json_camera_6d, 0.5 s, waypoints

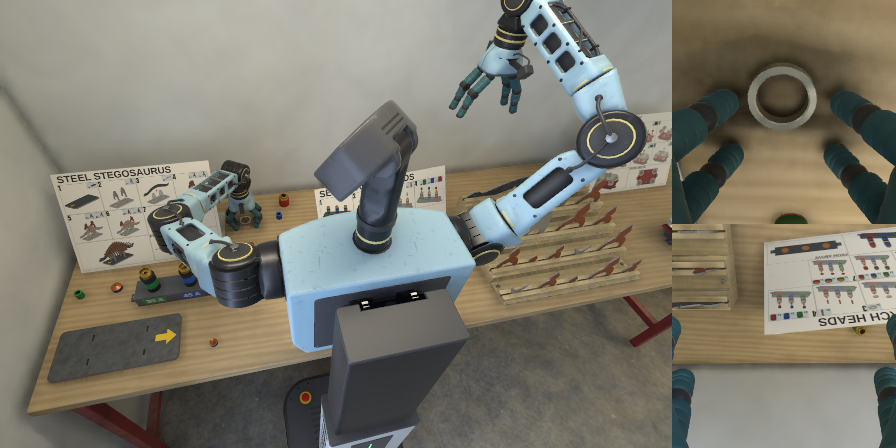R 338 -270 801, -5 68 73, -97 13 -19, 112, tips 19 -66 131, 19 66 131, -19 66 131, -19 -66 131. L -314 -5 1217, -5 68 73, 97 -13 19, 51, tips 19 34 131, 19 -33 131, -19 -33 131, -19 33 131. Base. Camera 922, 5 -68 -74
{"right": {"position": [0.338, -0.270, 0.801], "rotation": [0.225, 0.723, -0.653, -0.973, 0.134, -0.187], "gripper": 0.112, "thumb": [0.019, -0.066, 0.131], "index": [0.019, 0.066, 0.131], "middle": [-0.019, 0.066, 0.131], "ring": [-0.019, -0.066, 0.131]}, "left": {"position": [-0.314, -0.005, 1.217], "rotation": [-0.226, -0.724, 0.652, 0.973, -0.134, 0.188], "gripper": 0.051, "thumb": [0.019, 0.034, 0.131], "index": [0.019, -0.033, 0.131], "middle": [-0.019, -0.033, 0.131], "ring": [-0.019, 0.033, 0.131]}, "base": [0.000, 0.000, 0.000]}

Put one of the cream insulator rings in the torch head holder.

{"right": {"position": [0.338, -0.270, 0.800], "rotation": [0.225, 0.723, -0.653, -0.973, 0.133, -0.188], "gripper": 0.112, "thumb": [0.019, -0.066, 0.131], "index": [0.019, 0.066, 0.131], "middle": [-0.019, 0.066, 0.131], "ring": [-0.019, -0.066, 0.131]}, "left": {"position": [-0.314, -0.004, 1.218], "rotation": [-0.226, -0.725, 0.650, 0.973, -0.135, 0.188], "gripper": 0.032, "thumb": [0.019, 0.024, 0.131], "index": [0.019, -0.023, 0.131], "middle": [-0.019, -0.028, 0.131], "ring": [-0.019, 0.023, 0.131]}, "base": [0.000, 0.000, 0.000]}
